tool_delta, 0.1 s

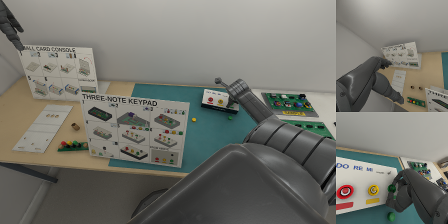R 356 606 516, -1 100 1, 74 0 68, 11, tips 17 29 106, 18 64 108, 7 45 63, -10 42 57, -22 41 51. L -400 176 387, 0 100 0, 57 0 -82, 96, tips 15 12 123, 21 -106 124, 4 -106 125, -13 -107 122, -28 -104 102. Base. Head -35 52. Camera 643, 0 79 61, 100 0 0

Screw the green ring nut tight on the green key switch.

R501499500499500550489t501507497i501493497m500500500r500500500l500500500 L501500500500500500500 B500500500
